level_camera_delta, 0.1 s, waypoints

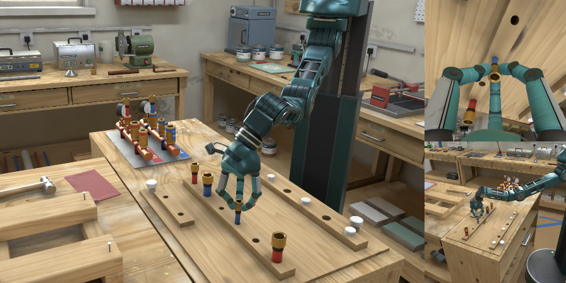R 80 507 874, 0 100 0, 91 0 41, 13, tips 0 -15 151, 12 7 151, -13 8 152. Base. Camera 594, 1 37 93, 100 -3 0

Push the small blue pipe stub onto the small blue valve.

R499491500500501500522t500531478i462478463m541476461 B500500500
